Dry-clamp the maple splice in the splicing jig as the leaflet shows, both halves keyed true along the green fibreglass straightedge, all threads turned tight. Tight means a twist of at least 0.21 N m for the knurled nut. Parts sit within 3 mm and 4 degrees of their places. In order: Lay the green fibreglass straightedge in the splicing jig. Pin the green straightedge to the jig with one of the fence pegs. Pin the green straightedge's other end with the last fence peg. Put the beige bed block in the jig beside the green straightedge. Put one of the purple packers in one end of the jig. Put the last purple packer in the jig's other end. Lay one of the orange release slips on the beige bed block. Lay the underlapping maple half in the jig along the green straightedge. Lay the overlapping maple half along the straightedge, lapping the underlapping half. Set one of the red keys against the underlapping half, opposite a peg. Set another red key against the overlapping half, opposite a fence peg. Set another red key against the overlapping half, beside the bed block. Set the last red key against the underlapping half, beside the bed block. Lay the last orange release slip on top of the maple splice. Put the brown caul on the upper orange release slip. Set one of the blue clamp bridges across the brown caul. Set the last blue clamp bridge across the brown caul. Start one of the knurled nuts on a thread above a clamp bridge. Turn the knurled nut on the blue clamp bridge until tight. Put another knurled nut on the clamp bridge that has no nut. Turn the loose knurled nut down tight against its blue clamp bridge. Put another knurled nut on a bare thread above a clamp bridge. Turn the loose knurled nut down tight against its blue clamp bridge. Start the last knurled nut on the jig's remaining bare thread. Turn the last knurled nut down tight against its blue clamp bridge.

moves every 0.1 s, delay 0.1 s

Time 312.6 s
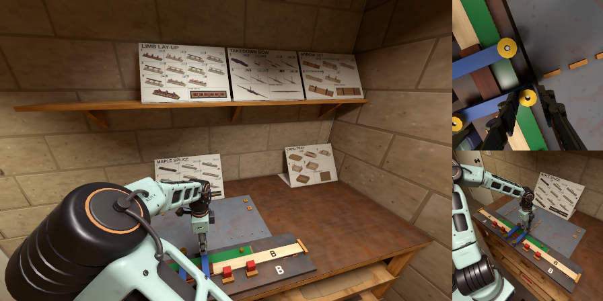C523 R476650357500600500479500598036e462538280

R500500500499448500500
R499500500500447500500
R500500500500448501500e519487507
R500500499499447501500
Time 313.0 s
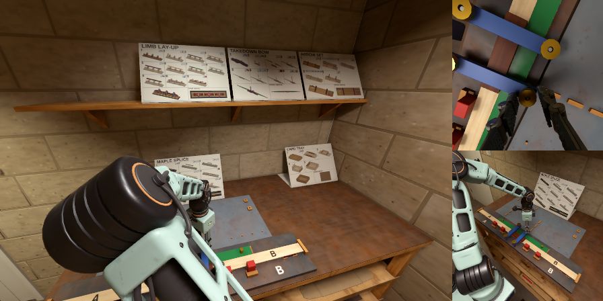C523 R476650357500600500415500553036e470531283

R500500500499447500500
R500499500500448500500e517491507
R500500500500447500500
R500500499499448500500
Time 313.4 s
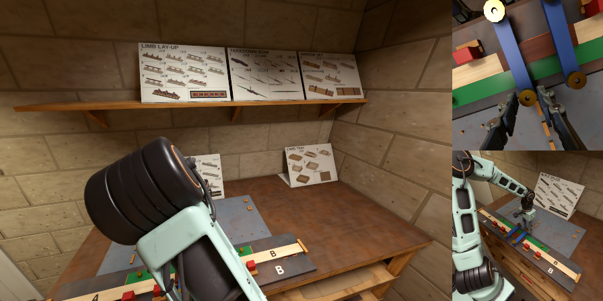C523 R476650357500600500403500476036e478526287

R500500500499447500500
R500500500499448501500e514495507
R500500500500448501500
R500500500500448500500
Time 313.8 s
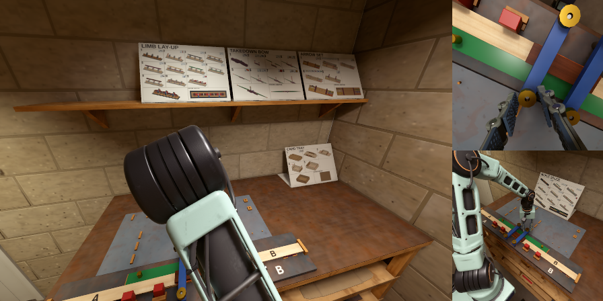C523 R476650357500600499449500414036e485523290

R500500500500447500500
R500500500499447500500
R500500500499449500500e510498505
R500500500499448501500
